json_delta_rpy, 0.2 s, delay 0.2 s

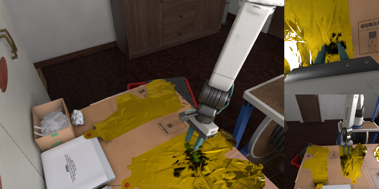R 636 -200 23, 29 1 -96, 5 -100 0, 36. Camera 975 162 688, -29 -70 -65, -90 44 -7

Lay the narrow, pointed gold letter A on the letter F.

{"arm": {"position": {"x": 0.1, "y": -0.2, "z": -3.5}}}
